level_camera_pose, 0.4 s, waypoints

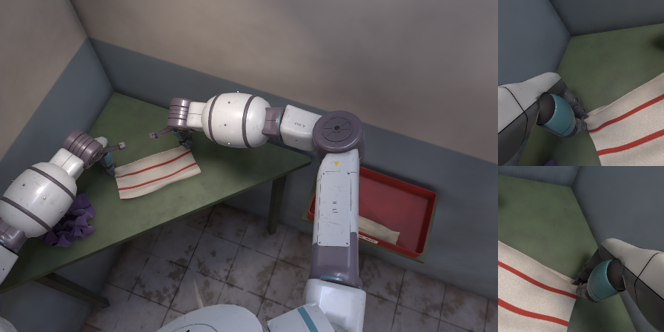R -216 1255 679, 13 96 -24, -32 27 91, 0, tips 18 53 153, 30 62 155, 6 60 154. L -452 1254 584, 10 96 -25, 38 -27 -89, 0, tips 20 -50 153, 30 -62 155, 6 -58 153. Base. Camera 1286, 0 90 43, 100 0 0
R446814420513596476468527591000t500500500i500500500m500500500 L387813396510596475538473411000t500500500i500500500m500500500 B500500500

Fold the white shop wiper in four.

Rt506527488i498481492m501492496 L387814396510596474538473412000t505473489i498520491m500506496
